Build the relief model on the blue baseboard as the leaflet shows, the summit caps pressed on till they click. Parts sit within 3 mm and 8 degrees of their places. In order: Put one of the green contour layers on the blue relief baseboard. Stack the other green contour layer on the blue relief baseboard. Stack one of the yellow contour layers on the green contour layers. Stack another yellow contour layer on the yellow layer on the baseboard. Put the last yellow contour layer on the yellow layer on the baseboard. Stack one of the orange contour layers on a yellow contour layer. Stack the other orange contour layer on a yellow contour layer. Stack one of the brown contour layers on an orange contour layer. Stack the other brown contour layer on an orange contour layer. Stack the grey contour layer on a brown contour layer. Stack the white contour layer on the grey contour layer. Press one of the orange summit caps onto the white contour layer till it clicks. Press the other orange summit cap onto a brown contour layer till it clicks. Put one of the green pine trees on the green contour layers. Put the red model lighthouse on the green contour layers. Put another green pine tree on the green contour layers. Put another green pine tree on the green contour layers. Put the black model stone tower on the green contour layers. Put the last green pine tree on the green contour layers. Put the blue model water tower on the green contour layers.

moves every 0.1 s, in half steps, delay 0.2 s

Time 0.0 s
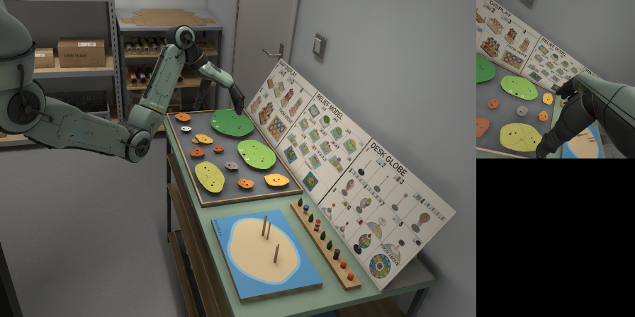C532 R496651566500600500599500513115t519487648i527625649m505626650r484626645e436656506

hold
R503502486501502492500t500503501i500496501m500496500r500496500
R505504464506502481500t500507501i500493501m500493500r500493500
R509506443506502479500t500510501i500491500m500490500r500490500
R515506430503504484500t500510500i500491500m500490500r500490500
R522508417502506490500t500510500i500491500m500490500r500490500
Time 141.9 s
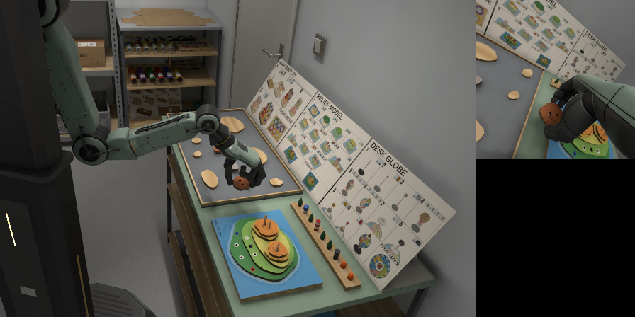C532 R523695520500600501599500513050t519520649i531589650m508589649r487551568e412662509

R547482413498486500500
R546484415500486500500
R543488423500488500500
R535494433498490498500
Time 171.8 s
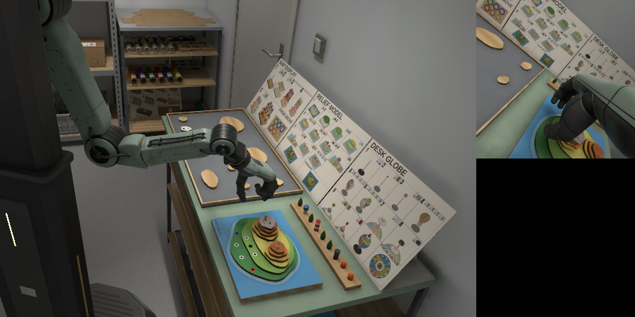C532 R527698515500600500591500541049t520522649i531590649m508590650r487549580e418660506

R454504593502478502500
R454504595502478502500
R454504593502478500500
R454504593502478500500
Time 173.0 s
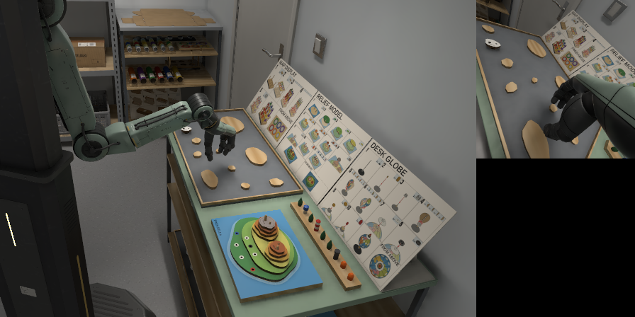C532 R495701578500600500560501580049t520522649i531590649m508590650r487549580e405663517

R454504593502480500500
R456504593502480500500
R456504595502478500500
R456504595502478500500
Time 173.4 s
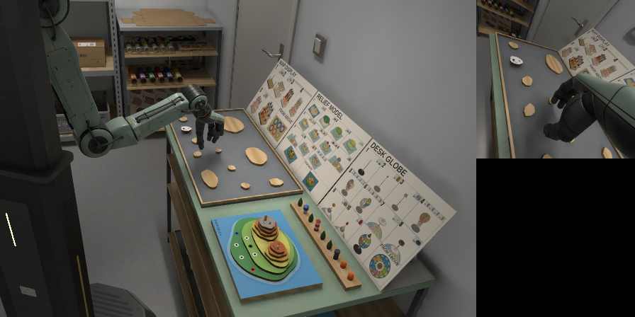C532 R485702599500600499546501589049t520522649i531590649m508590650r487549580e407662522

R456502595502478500500
R454502593502478500500
R454502593502480500500
R456502592502480500500
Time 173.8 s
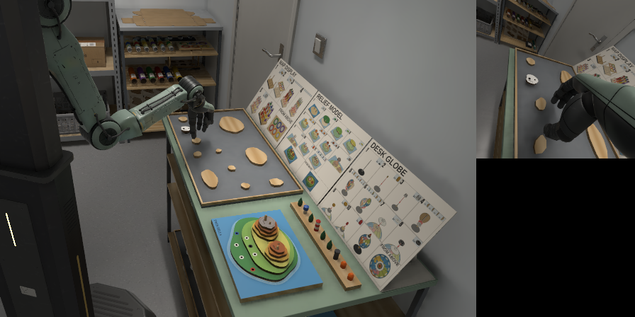C532 R474703620500600499530501596049t520522649i531590649m508590650r487549580e410660531

R459504586502480500500
R465502577502482500500
R472500564502486500500
R476500550502492500500
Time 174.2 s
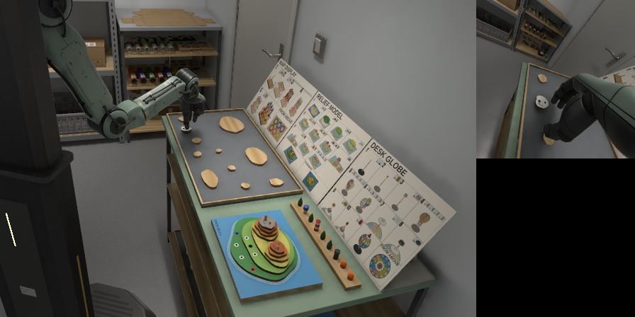C532 R464704639500600499515501599049t520522649i531590649m508590650r487549580e413656541

R484500534502496500500
R493500513
hold
hold
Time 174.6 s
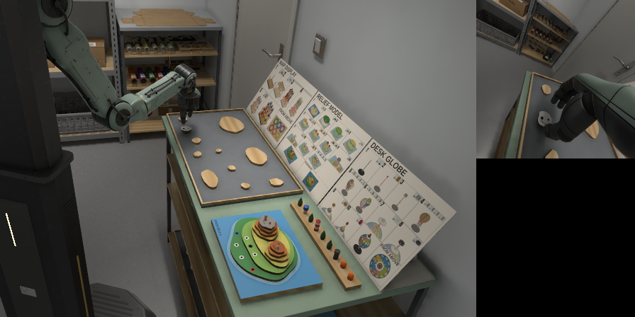C532 R461704647500600499511501599049t520522649i531590649m508590650r487549580e414654546

R502500500
hold
hold
hold
R500514500
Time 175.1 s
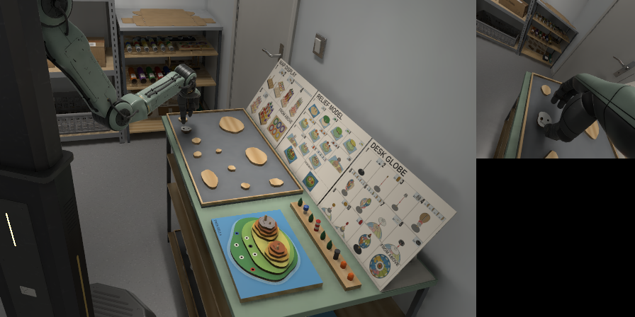C532 R461704647500600500511500599049t520522649i531590649m508590650r487549580e414654546

R500528500
R500536500
R500538500
R500534500
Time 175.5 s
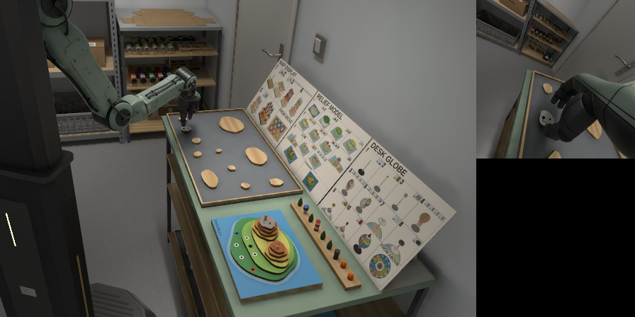C532 R461709647499600500511500599049t520522649i531590649m508590650r487549580e414654546

R500530500
R500526500
R498520500
R500510500
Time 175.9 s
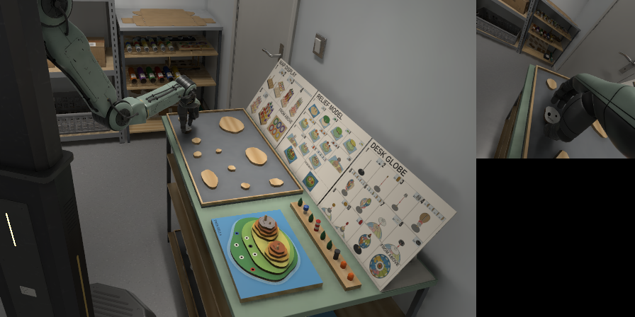C532 R461716647499600500511500599049t520522649i531590649m508590650r487549580e414654546

hold
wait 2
Rt500504500i500498501m501497500
Rt500505500i500496501m501495500
Rt500505500i500496500
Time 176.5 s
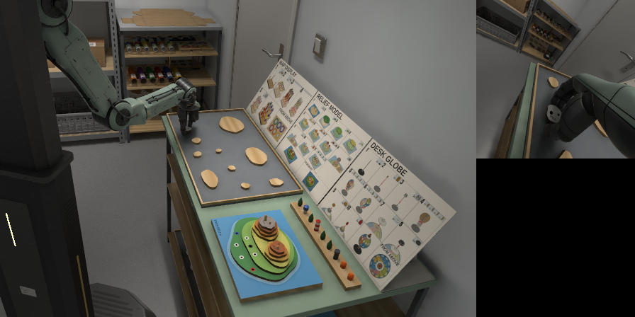C532 R461718647500600500511500599049t520522649i531590649m508590650r487549580e414654546

Rt500505500i500494500m500495500
Rt500504500i500494500m500495500
Rt500504500i500495500m500495500
Rt500501500i500494500m500495500
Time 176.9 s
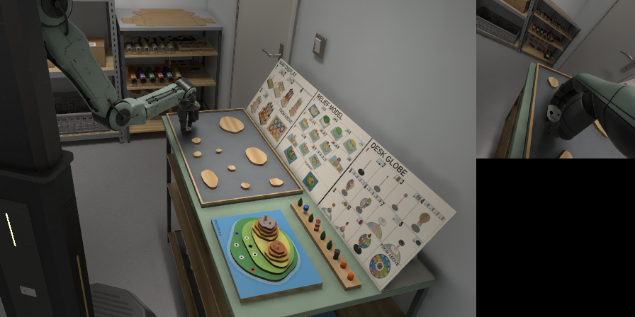C532 R461718647500600500511500599037t520528649i531584650m509583650r487549580e414654546

Rt500504499i500497499m499499499
Rt500511497i499495498m499497498r500500497
Rt501519496i499493498m499494498r500500496
R500490500t501518496i499492498m500493498
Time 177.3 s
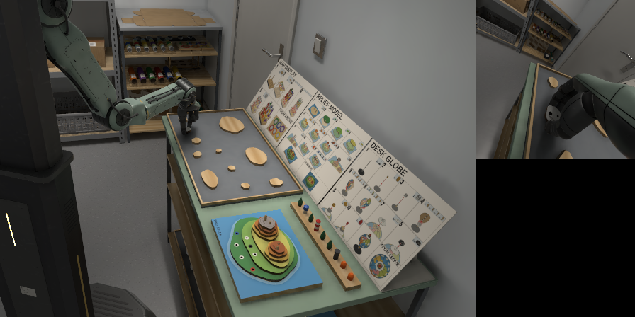C532 R461718647500600500511500599033t520528649i531580650m508580650r487549580e414654546

R500474498i499491498m500492498r500500497
R507464483500502500500i498490498m500491497r500500497
R519464463500506500500r500500497
R529472442500510500500t502517496r500501497
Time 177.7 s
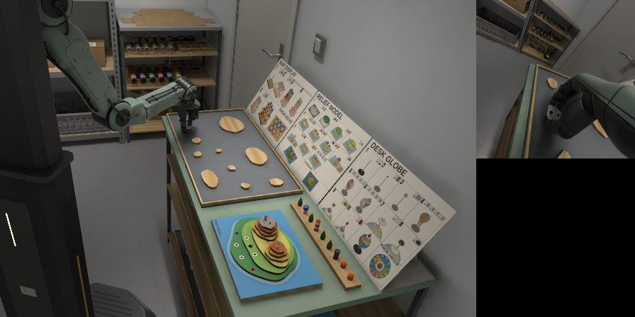C532 R461714647500600500511500599031t520531648i531581650m508581650r487549575e413655545

R536484425500514500500r500501497
R543490414498518500500
R546490409498518502500r500501497
R546490409500518500500
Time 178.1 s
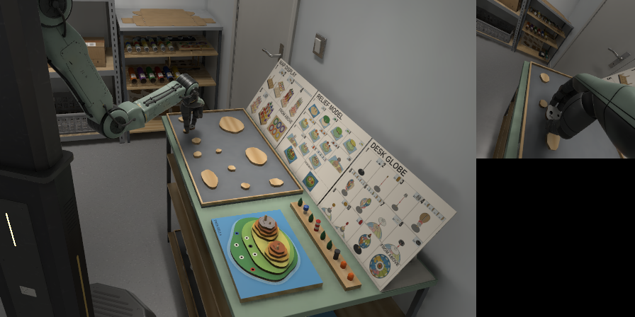C532 R468708633500600501520499598030t520531649i531580650m508580650r487550571e411658535

R546490409498518500500
R546490407498518500500t501517495r500501499
R546490407498518500500
R546490407498518500500
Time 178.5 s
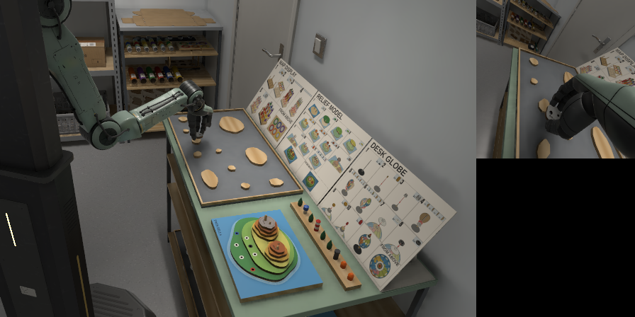C532 R478706612500600501534499594030t520531649i530580650m508580650r487551568e408661525

R546490407498518502500
R548490407498518502500
R548490407498518500500
R548488407498520500500
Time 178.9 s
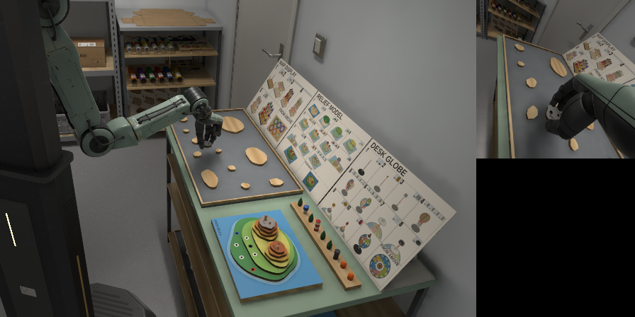C532 R489703592499600501546500589030t520531648i530579650m508581650r487552568e406662519

R546488407498520500500t500516496
R546490407498518500500
R546490407498518500500
R548490407498518500500
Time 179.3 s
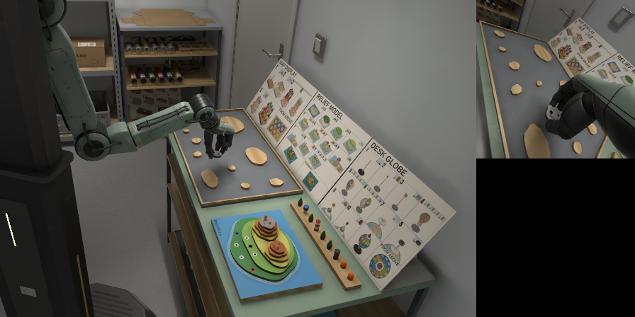C532 R499701571499600501559499581029t520531648i530579650m508581650r487552568e407663515

R548490407498518500500
R548488407498518500500
R546488407498518500500
R546490407498518500500
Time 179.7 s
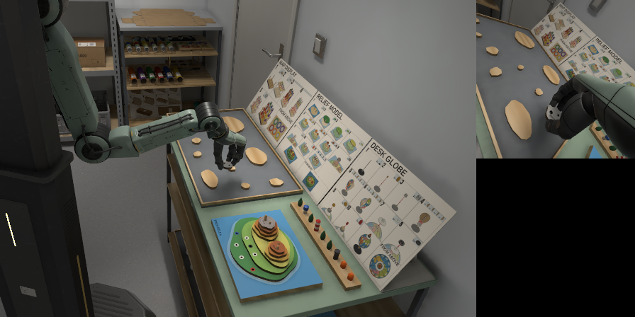C532 R509698550499600501569499572029t520531648i530578650m508581650r487552568e411662512

R548488407498520500500
R546488409498520500500
R546488409498518500500
R546488407498518500500
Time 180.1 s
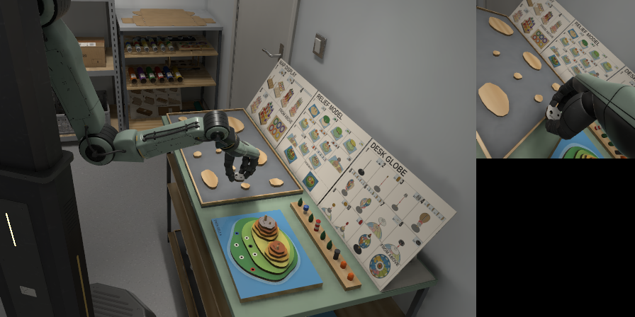C532 R520696529499600501579500561029t520531648i530578650m508581650r487552568e417660508

R546488407498518500500t499516496i500494498
R543488410498518500500
R543488414498518500500
R539492422498516500500
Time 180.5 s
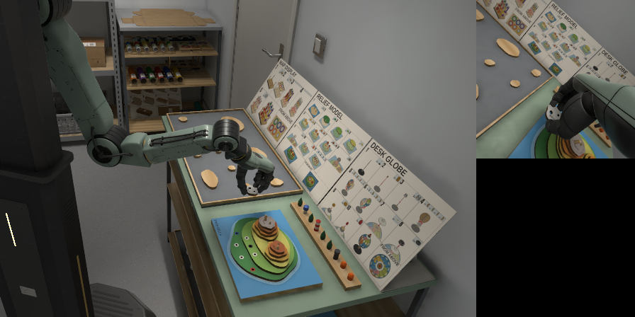C532 R530693509499600501587500550029t520531648i531578650m508581650r487552568e426657502

R533494431498512500500
R526502448498508498500
R516516466
R507520485
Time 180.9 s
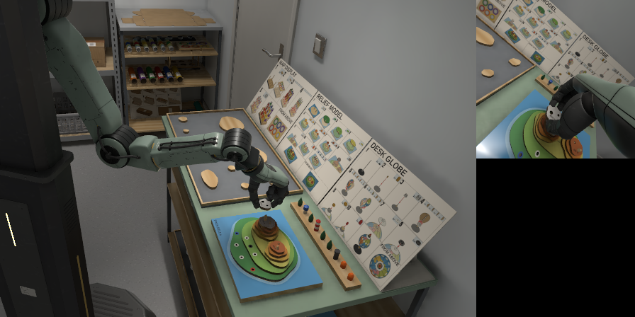C532 R539692492499600501592500540029t519531648i531579650m508581650r487552568e433653496

R503510494
hold
hold
hold
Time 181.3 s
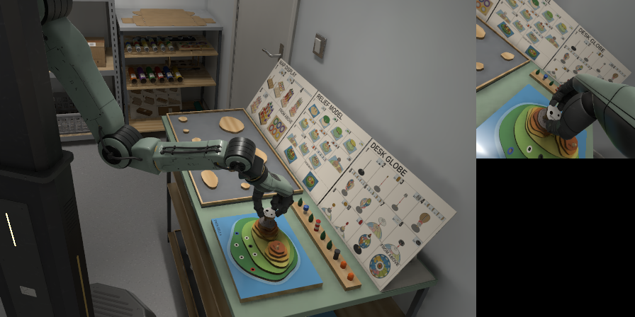C532 R540695489500600500592500539030t519531648i531580650m508581650r487552568e433653495

Ri498491498
hold
hold
R498500502500496502500
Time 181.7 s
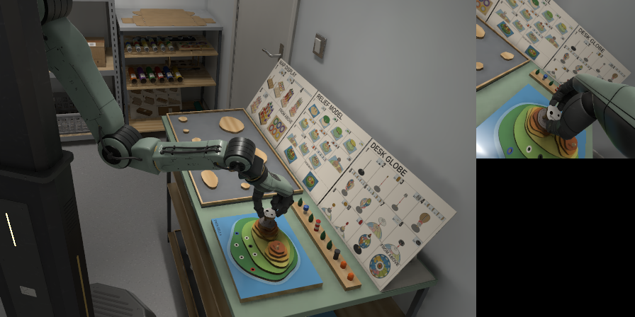C532 R540695489500600500592500539031t518531648i531580650m508581650r487552568e433653496

R498502502500492502500
R500502500502492500500t502516496
R500502500
R498506500500498500500
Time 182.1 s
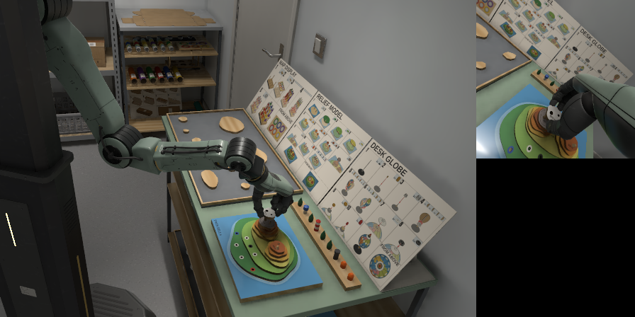C532 R540695489499600500590501543031t518531648i531580650m508581650r487552568e434652495

R498510502
R500512500
R500514500
R500514500
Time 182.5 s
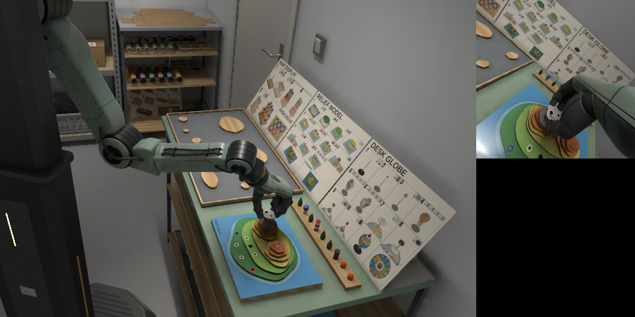C532 R540697489499600501590500544031t519531648i531580650m508581650r487552568e434653495

R500514500
R500510500
R500508500
hold
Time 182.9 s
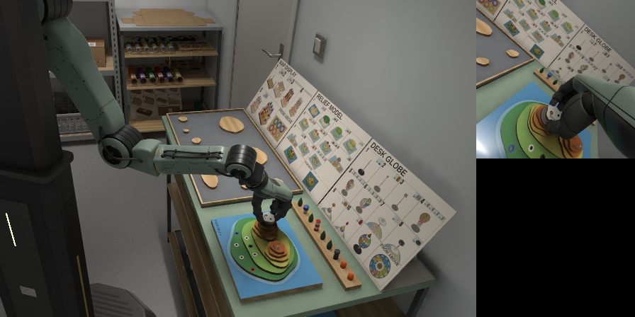C532 R540700489499600501590500544031t519531648i531580650m508581650r487552568e434653495

hold
R500500500
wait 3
Rt501508499i499495499m500495499
Rt499500500i500499500m500499500
Rt500499500i500501500m500501500
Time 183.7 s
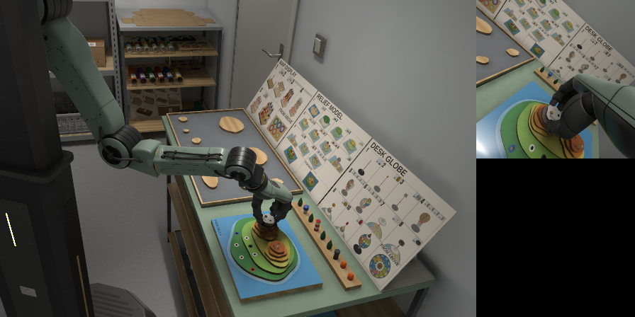C532 R540701489499600501590500544031t519531648i531581650m508581650r487552568e434653495

hold
Ri500501500m500502500
Rt500500499i500502500
Rt500497500i500504500m500504500
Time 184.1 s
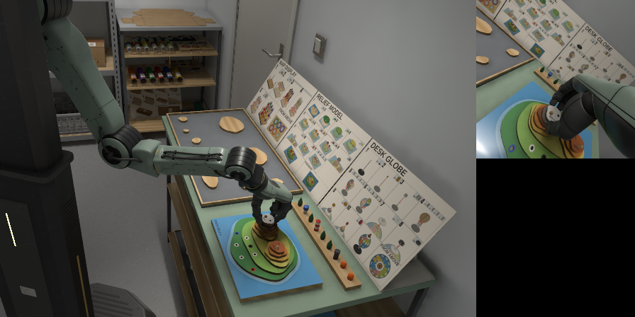C532 R540701489499600501590500544034t519528649i531582650m508582650r487552568e434653495

Rm500504500
Rt500498500
Rr500498504
Rr500499506
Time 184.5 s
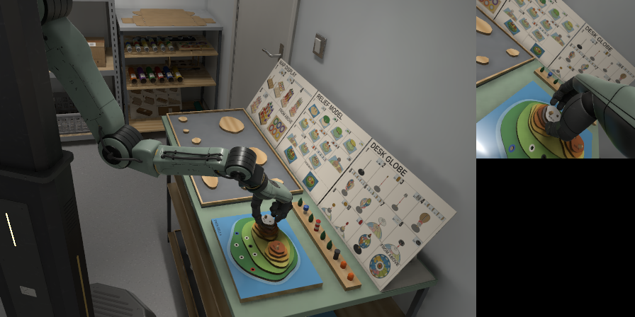C532 R540701489499600501590500544041t519526648i531586650m508586650r487552568e434653495

Rr500499506
Rr500499506
Rr500498505
R499490504t501500501r500499504
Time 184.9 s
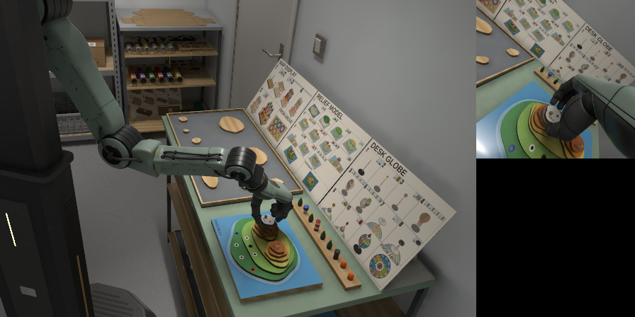C532 R540701489499600501590500544041t519526648i531586650m508586650r487550574e434653495

R501470506
R504462521
R510464545500498500500r500500501
R516472566500494502500
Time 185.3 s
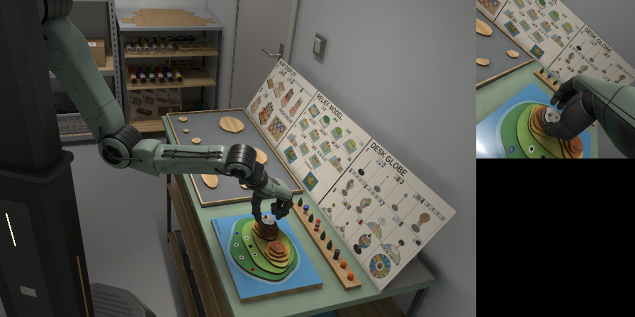C532 R540697490500600501590500544041t519526649i531586650m508586650r487549579e434653496

R521478581500494502500
R524482590500494500500
R523482594500494498500
R523480596500494498500
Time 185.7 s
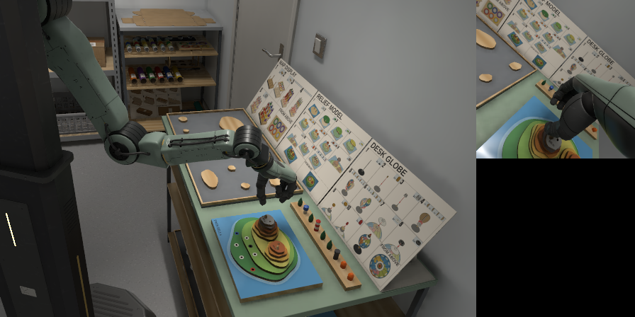C532 R544691506499600500588501547041t520526649i531586650m508586650r487549580e438651501

R521480593500494500500
R523480594500494500500
R523480594502494498500
R523480596502494498500
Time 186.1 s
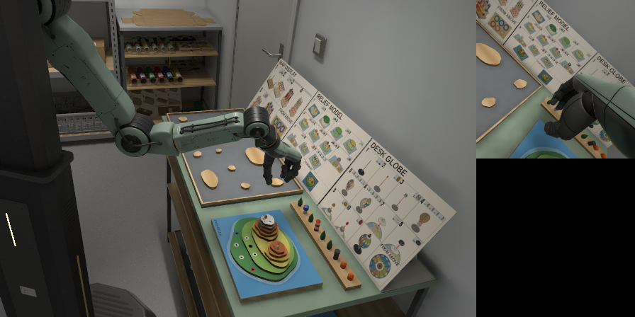C532 R549686527499600500586501551041t520526649i531586650m508586650r487549580e444648509

R523480594500494498500
R523480594500494500500
R523480596500494500500
R523480594500494498500
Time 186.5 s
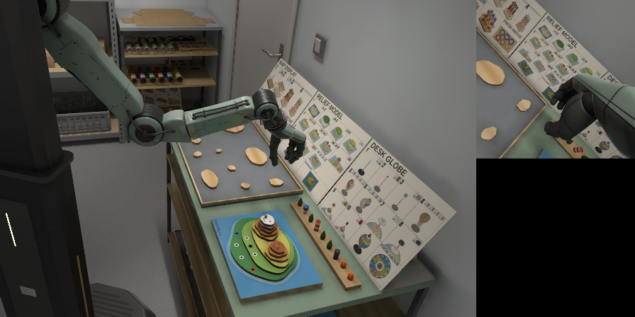C532 R554682548499600500583501555041t520526649i531586650m508586650r487549580e450643518

R521482592502494498500
R519482583502494498500
R519482575500494498500
R515486562
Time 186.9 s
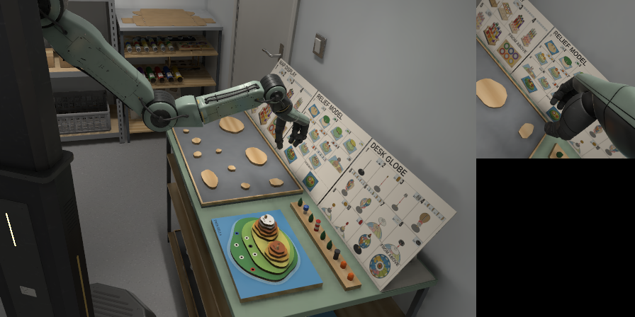C532 R560678569499600500581501559041t520526649i531586650m508586650r487549580e457635527

R513488549500498498500
R508492534
hold
hold
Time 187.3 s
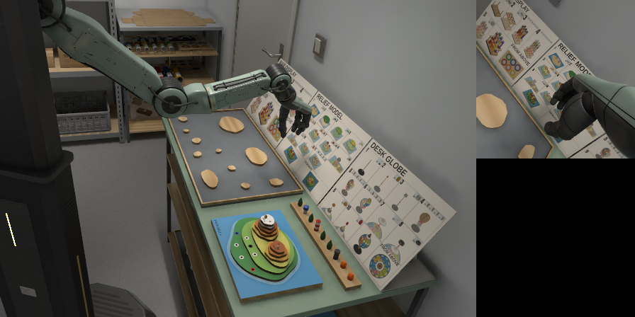C532 R563675582500600500579501561041t520526649i531586650m508587650r487549580e461629533

hold
hold
R500504500
R500518500e502516500
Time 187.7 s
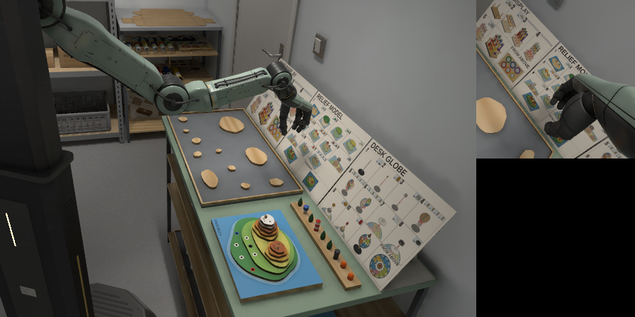C532 R563675583500600500579500561041t520526649i531586650m508587650r487549580e461629533

R500534500e502534500
R500546500e500542500
R500548500e500540500
R500542500e500538500
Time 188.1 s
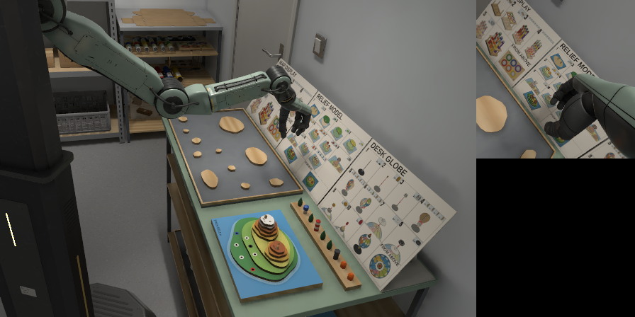C532 R563681583500600500579500561041t520526649i531586650m508587650r487549580e461635533

R500534500e502538500
R498522500e502536500
Re502520500
hold
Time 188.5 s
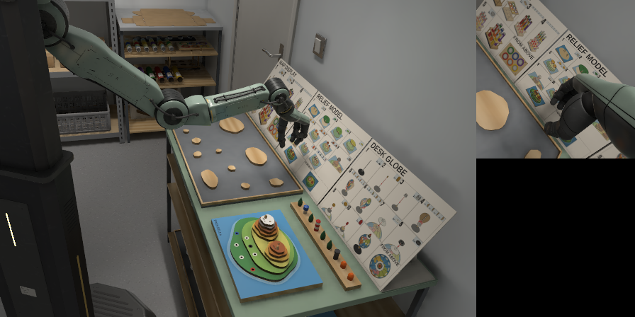C532 R563690583500600500579500561041t520526649i531586650m508587650r487549580e461644533

hold
hold
hold
B500500497
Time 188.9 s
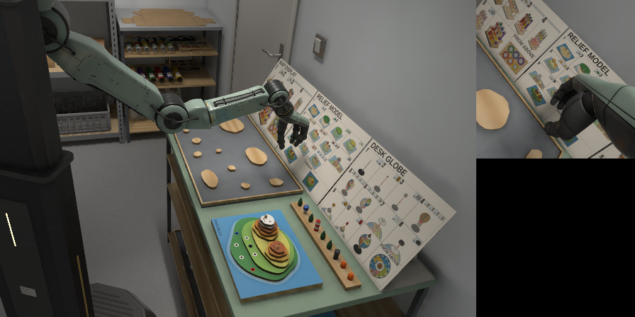C532 R563690583500600500579500561041t520526649i531586650m508587650r487549580e461644533

B500500487
R500500500 B500500473
R503500496 B500500460
B500500452
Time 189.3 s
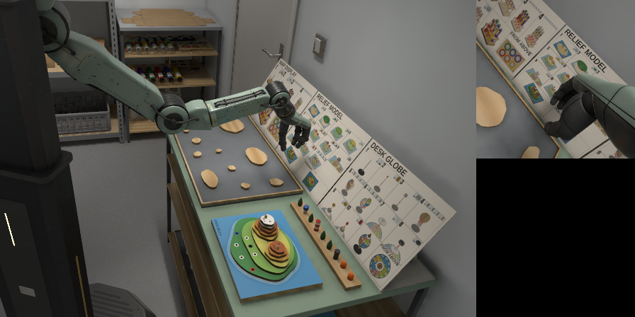C532 R566690576500600500582500558041t520526649i531586650m508587650r487549580e463644530

B500500451
B500500457
B500500467
B500500482
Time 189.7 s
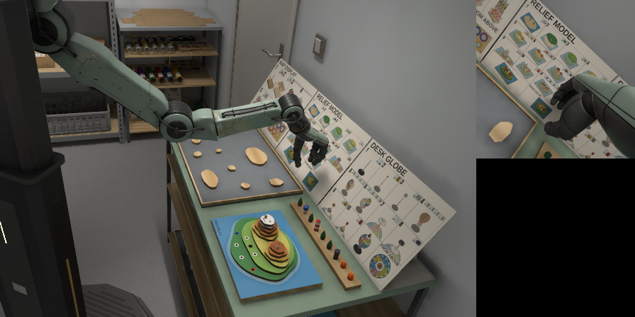C532 R577690548500600500589500546041t520526649i531586650m508587650r487549580e468644518

B501500492
R497500506 B504500490
R499500504 B508500479
B512500468
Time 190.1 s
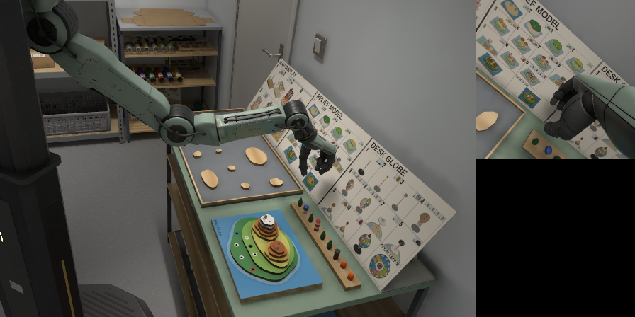C532 R580690540500600500591500542041t520526649i531586650m508587650r487549580e470644515

R503500496 B516499458
B519499449
R500500498 B520499444
B521499441
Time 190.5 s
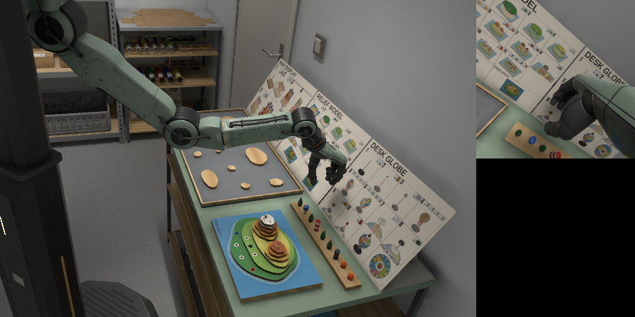C532 R588690521500600500595500530041t520526649i531586650m508587650r487549580e475644510

B523499440
B523499441
R500502500 B521499443
B518499448
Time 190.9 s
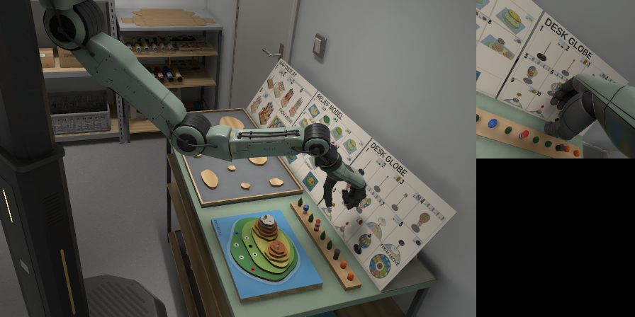C532 R595690492500600500599500512041t520526649i531586650m508587650r487549580e482644502

B516499457
R498498500 B513499467
B509500477
R501498504 B504500488
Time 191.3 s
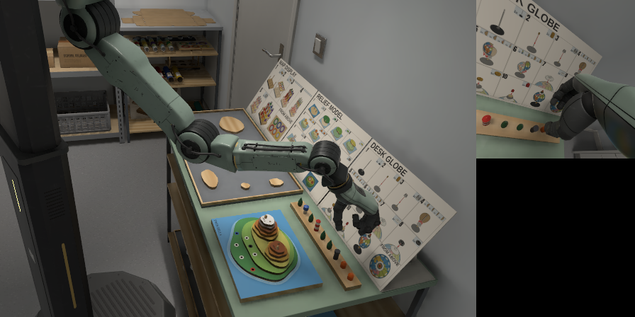C532 R597690468500600500600500498041t520526649i531586650m508587650r487549580e486644494

R499498504
R498498502
hold
hold
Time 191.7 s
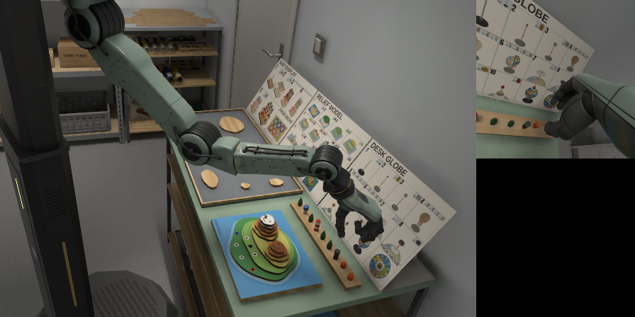C532 R596690465500600500600500496041t520526649i531586650m508587650r487549580e487644493

hold
hold
hold
R498516498
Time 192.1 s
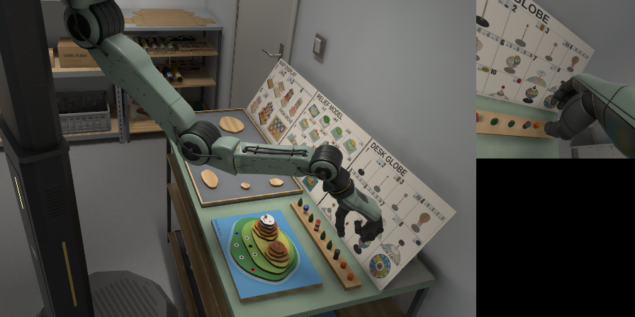C532 R597690466500600500600500496041t520526649i531586650m508587650r487549580e487644493

R499534496
R499548496
R499552494
R499548494
